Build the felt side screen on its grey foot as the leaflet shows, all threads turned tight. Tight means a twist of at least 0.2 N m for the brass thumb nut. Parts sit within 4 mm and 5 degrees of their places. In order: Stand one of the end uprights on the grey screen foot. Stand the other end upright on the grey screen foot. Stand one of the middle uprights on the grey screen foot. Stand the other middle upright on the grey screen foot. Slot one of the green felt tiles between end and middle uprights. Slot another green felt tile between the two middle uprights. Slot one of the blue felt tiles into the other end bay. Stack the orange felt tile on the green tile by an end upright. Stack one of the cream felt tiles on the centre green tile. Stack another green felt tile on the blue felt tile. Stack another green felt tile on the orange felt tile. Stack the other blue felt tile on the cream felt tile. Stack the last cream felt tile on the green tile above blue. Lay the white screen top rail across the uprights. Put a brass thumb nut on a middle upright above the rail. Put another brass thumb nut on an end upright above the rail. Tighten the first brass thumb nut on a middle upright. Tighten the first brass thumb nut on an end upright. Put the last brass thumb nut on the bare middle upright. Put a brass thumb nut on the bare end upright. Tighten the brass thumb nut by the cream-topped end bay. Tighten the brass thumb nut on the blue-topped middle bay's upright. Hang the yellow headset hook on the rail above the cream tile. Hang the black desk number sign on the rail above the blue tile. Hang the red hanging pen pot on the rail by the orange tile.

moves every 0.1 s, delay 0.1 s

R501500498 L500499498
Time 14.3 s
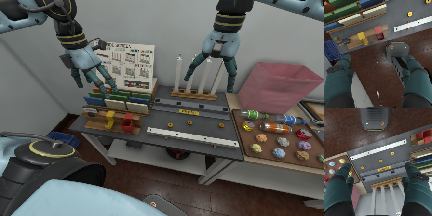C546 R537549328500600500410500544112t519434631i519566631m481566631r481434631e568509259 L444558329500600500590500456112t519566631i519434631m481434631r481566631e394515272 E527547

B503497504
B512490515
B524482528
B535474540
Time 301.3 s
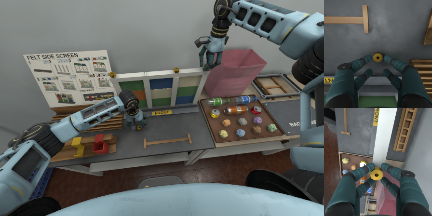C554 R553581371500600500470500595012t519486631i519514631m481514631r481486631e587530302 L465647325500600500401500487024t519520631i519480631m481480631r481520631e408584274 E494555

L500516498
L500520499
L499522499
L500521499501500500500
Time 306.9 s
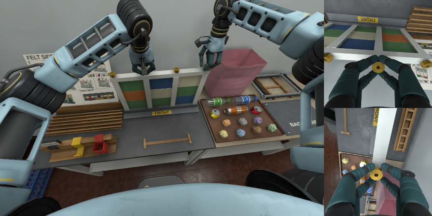C554 R553581371500600500470500595012t519486631i519514631m481514631r481486631e587530301 L480575356495592539402502481000t519508630i519493630m481493630r481508630e424550293 E494555

L498508509
L498506504
hold
L499502499
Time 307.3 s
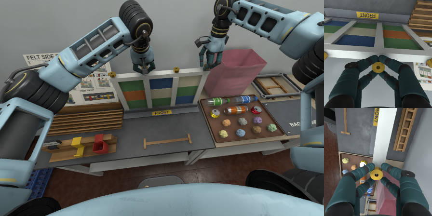C554 R553581371500600500470500595012t519486631i519514631m481514631r481486631e587530301 L480577359494591540402502481000t519508630i519493630m481493630r481508630e424550293 E494555

hold
L499500498
hold
hold
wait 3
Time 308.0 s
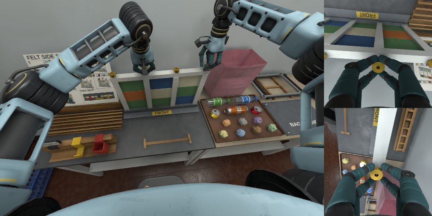C554 R553581371500600500470500595012t519486631i519514631m481514631r481486631e587530302 L480577359495591540402502481000t519508630i519493630m481493630r481508630e424551293 E494555

hold
L499502498500495497500
L499505498501490495500
L499506498501488494500
L499505498501488495500
L500503499
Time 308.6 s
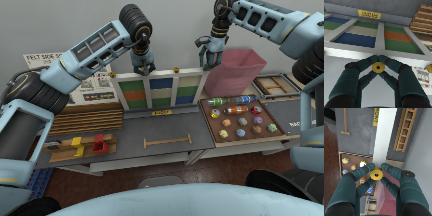C554 R553581371500600500470500595012t519486631i519514631m481514631r481486631e587530302 L480579359495591541404507472000t519508630i519493630m481493630r481508630e424552293 E494555

hold
L499500499
L497500499499498499500
L497499500493494497500
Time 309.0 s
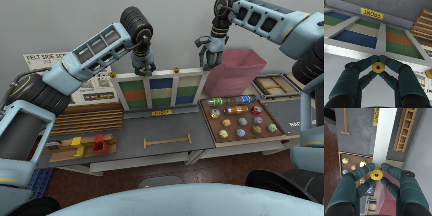C554 R553581371500600500470500595012t519486631i519514631m481514631r481486631e587530301 L480580359494591541406509467000t519508630i519493630m481493630r481508630e424553293 E494555

L498499503485490494500
L499498505480486493500
L499498505477484493500
L499499504477483494500
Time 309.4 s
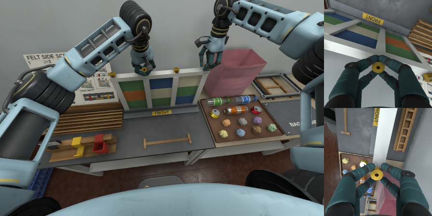C554 R553581371500600500470500595012t519486631i519514631m481514631r481486631e587530302 L480580360497597524411508454000t519508630i519493630m481493630r481508630e432550295 E494555

L499499502478484495500
L499501499485486497500
L499502498492489499500
L498504497
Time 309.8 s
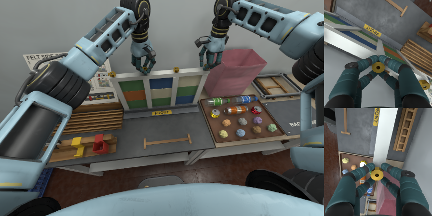C554 R553581371500600500470500595012t519486631i519514631m481514631r481486631e587530301 L480580361500600501421501438000t519508630i519493630m481493630r481508630e443545295 E494555

L498504498500497500500
L498503498
hold
hold
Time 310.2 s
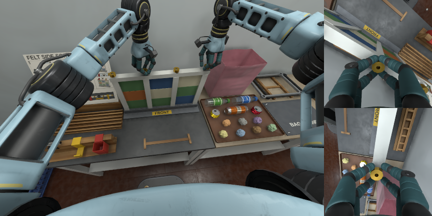C554 R553581371500600500470500595012t519486631i519514631m481514631r481486631e587530301 L480581361500600500424500435000t519508630i519493630m481493630r481508630e443546296 E494555

R499500497 Lt500497499i500506498m500505497r500495498
R500501496t500505500i500495500m500495500r500505500 Lt500496499i500507497m500507497r500493497
R500501496 Lt500495499
Rt500505500i500495500m500494500r500505500 Li500507497m500507497
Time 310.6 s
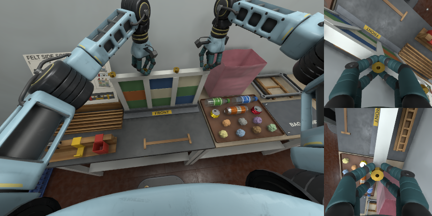C554 R553581370500600500470500595006t519489631i519512631m481511631r481488631e588530301 L480581361500600500424500435000t519507630i519494630m481494630r481508630e443546296 E494555

Rt500505500i500494500m500494500r500505500
R499499498500504500500t500505500i500495500m500494500r500505500 L499500498500504500500
R499499498500525500500t500505500i500495500r500506500 L499500498500525500500
R499500498500549500500t500504498i500494497m500493497r500507497 L499500498500548500500
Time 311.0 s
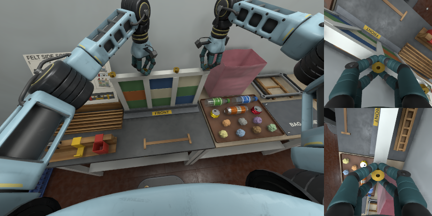C554 R554581370500600500477500597000t519493632i519508632m481508632r481492632e588530301 L480581361500600500419500441000t519507630i519494630m481494630r481508630e443546296 E494555

R499501498500566500500t500508497i500488495m500487494r500512495 L499501498500566500500
R499501499500574500500t500508496e496496500 L499501498500574500500
R499501499500577501500i500488495m500487494r500511495 L498501498500577500500
R499501499500578500500 L498502498500578500500
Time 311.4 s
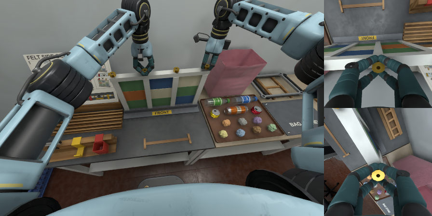C554 R554582370500600500553500585000t519494631i519506631m481507632r481494631e588529301 L480582361500600500401500516000t519506630i519494630m481494630r481508630e442545296 E494555

R499501499500578500500 L498502498500578500500
R499501499500578500500 L499501499500578500500
R499501499500578500500e496495500 L499501499500578500500r500493497
R499501499500578500500 L499501499500578500500
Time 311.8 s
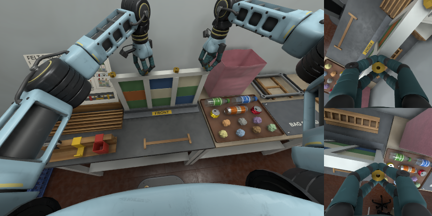C554 R554582370500600500599500512000t519494631i519506631m481507632r481494631e587528301 L480582361500600500450500587000t519506630i519494630m481494630r481508630e442544296 E494555

R499501499500578500500 L499501499500578500500
R499500499500579500500 L499501499500578500500
R499501498500579500500 L499501499500578500500
R499500498500578500500 L499501499500579500500
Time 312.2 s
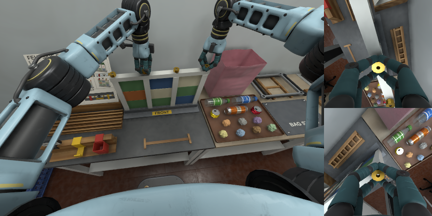C554 R554582370500600500571500430000t519494631i519506631m481506632r481494631e587526301 L480582361500600500536500593000t519506630i519494630m481494630r481508630e442543296 E494555

R499500498500578500500e495493500 L499501499500579500500
R499500499500578500500 L499501499500578499500
R499500499500578500500 L499501499500578499500
R499500499500578500500 L499501498500578499500
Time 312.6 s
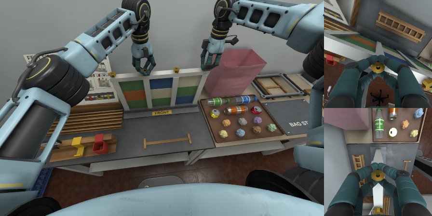C554 R554582370500600500490500400000t519494631i519506631m481506632r481494631e586524300 L479582361500600500595500530000t519506630i519494630m481494630r481508630e442542296 E494555

R499500499500578501500 L500501498501578500500
R499500499500578501500 L500501498500578500500
R499500499500578500500 L500501498500578500500
R499500498499578500500e498504503 L500501498500578500500
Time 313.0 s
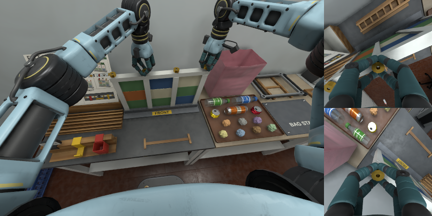C554 R554582370500600500417500445000t519494631i519506631m481506632r481494631e585522300 L480582361500600500583500445000t519506630i519494630m481494630r481508630e441542296 E494555

R499500499500578500500 L499501498500578500500
R499500499500578501500 L499501498500578500500
R499500499500578500500 L499501498500579500500
R499500498500574500500 L499501498499575500500e506504500
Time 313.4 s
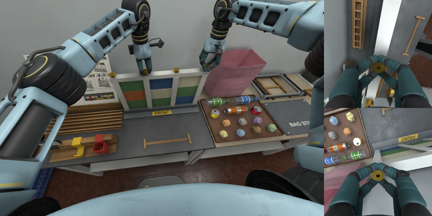C554 R553582370500600500405500530000t519494631i519506631m481506632r481494631e585523300 L479582361500600501509501400000t519506630i519494630m481494630r481508630e440541295 E494555

R499500498500554500500 L499501499499554500500
hold
L499501498500511500500
R499500499
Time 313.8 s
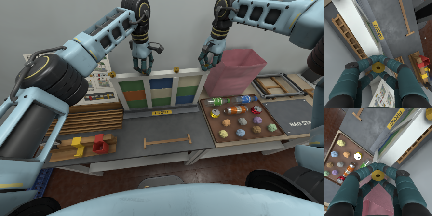C554 R554582370500600500429500570000t519494631i519506631m481506632r481494631e585522300 L480582361500600500463500407000t519506630i519494630m481494630r481508630e441542295 E494555

R499500499500501500500
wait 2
Rt499506497i500491496m500490495r500509496 Lt499498499i500506498m500504498r500494498
Rt499499499i500499498m500498498r500501498 Lt499503499i500500499m500498499r500500499
Rt499492500i500507500m500507499r500492500 Lt499508501i500492501m500492501r500507501
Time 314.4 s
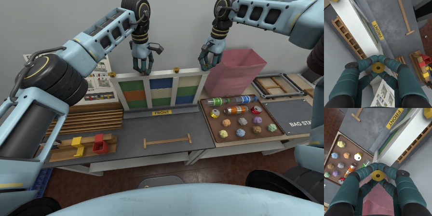C554 R553582370500600500429500571000t519494631i519506631m481506632r481494631e584522300 L480582361500600500462500407000t519506630i519494630m481494630r481508630e441542296 E494555

Rt500490500i500510500m500510500r500489500 Lt500510501i500490501m500490501r500509501
Rt500490500i500512500m500511499r500489500 L499500498t500510502i500489501m500489502r500510502
Ri500510500m500507500r500490500 Lt500507501i500494501m500491502r500506501
Rt500498500i500504500m500503500r500496500 Lt500502500m500497500r500502500
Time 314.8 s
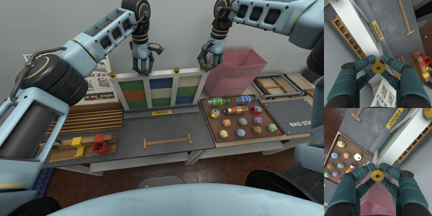C554 R553582370500600500429500571015t519484631i519515631m481516631r481485631e585522299 L480582361500600500463500407016t519517631i519484631m481485631r481516631e441542295 E494555

Rr500500501 Lt500499500
R499499498500487500500t500501500i500498500r500502500 L499499498500487500500m500501500
R499499498500463500500m500499500 L499500498500463500500i500501500
R499499498500442500500i500499500 L499500498500441500500
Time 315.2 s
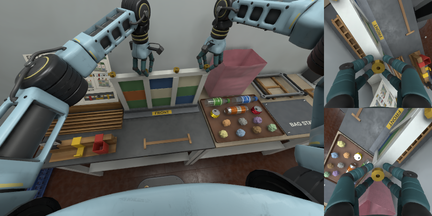C554 R553582370500600500424500565018t519483631i519517631m481517631r481483631e585522300 L480582361500600500470500405018t519517631i519483631m481483631r481517631e441542295 E494555

R500499498500429500500 L499500498500429500500
R500499499501425500500 L499499498500424500500
R499499499501423500500 L499499498500423500500
R499500498500423500500e499505503 L499499498501422500500
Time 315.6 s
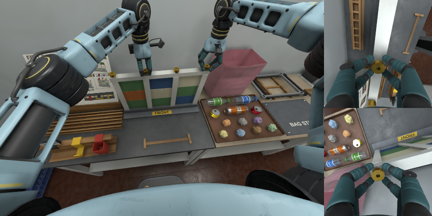C554 R554582370499600500400500492017t519483631i519517631m481516631r481483631e586525300 L480582361500600500547500412017t519517631i519484631m481483631r481517631e442542295 E494555

R499499498500422499500 L499499498501422500500
R499499498500422499500 L498499498501422500500
R499499498501422500500 L498500498500422500500
R499499498501423500500 L499500498500422500500
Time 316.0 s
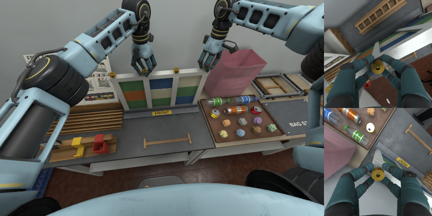C554 R554582370500600500443500418017t519483631i519517631m481516631r481483631e587526300 L480582361500600500598500481017t519517631i519484631m481483631r481517631e441542295 E494555

R499499498501423500500 L499500498500422500500
R499500498500423499500 L499499498500422500500
R499499499500423499500 L499499497500422500500
R499499499500423500500e497504502 L499499497500422500500
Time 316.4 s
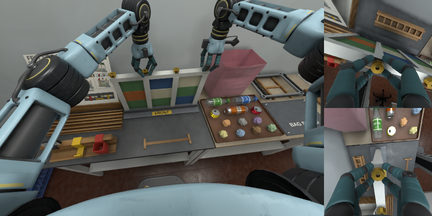C554 R553582370500600500528500404017t519483631i519517631m481516631r481483631e588529301 L480582361500600500577500564017t519517631i519484631m481483631r481517631e441543295 E494555

R499500498500422500500 L499500498500422500500
R499499498501422500500 L499500498500422500500
R499499498501422500500 L499500498500422500500e505506500
R499499499500423500500 L499500498500422500500
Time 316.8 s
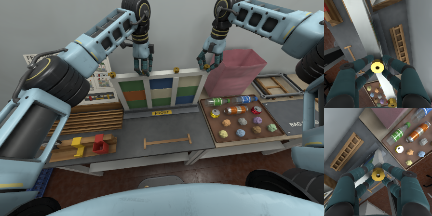C554 R553582370500600500592500461017t519483631i519517631m481516631r481483631e588530301 L480582361500600500498500600017t519517631i519484631m481483631r481517631e442543295 E494555

R499499499500423500500 L499500497500422500500
R499500498500423500500 L498499498500422500500
R499499498500422500500 L498500498500422500500
R500499498501422500500e498502503 L499499498500422500500
